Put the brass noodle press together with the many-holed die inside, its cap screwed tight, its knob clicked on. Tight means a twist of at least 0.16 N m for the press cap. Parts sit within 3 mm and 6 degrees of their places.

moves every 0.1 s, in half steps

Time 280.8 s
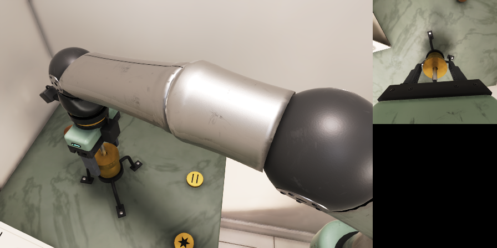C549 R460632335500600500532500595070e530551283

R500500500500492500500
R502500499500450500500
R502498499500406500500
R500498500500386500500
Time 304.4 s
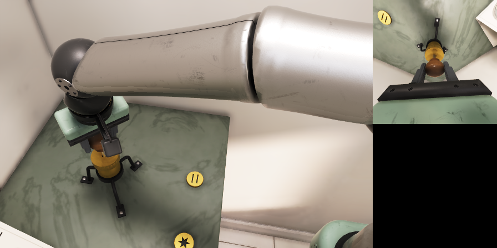C549 R459619336485597521418500442044e547537286

R500492500
hold
hold
hold
R500502500
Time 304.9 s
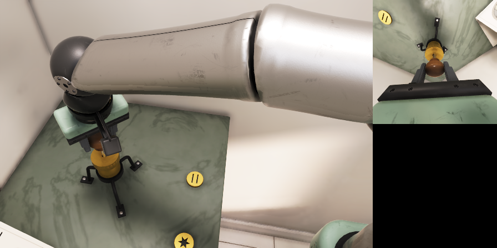C549 R459618336485597521418500442044e547537286

R500504500
R502504499
R502502499500500500526
R500500500
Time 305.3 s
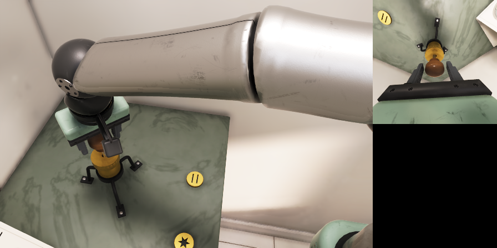C549 R459619336485597521418500442059e547537286

hold
hold
R500498500
R500486500
R502472499
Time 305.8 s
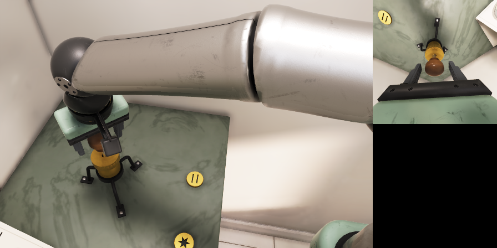C549 R459619336485597521418500442070e547537286

R506454498
R511440495
R525430492
R539428489
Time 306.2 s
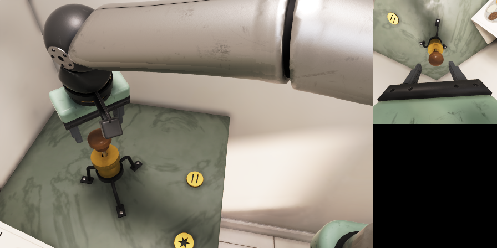C549 R461607335485597521418500442070e553533286

R546444486
R547464483
R537480485
R527490491
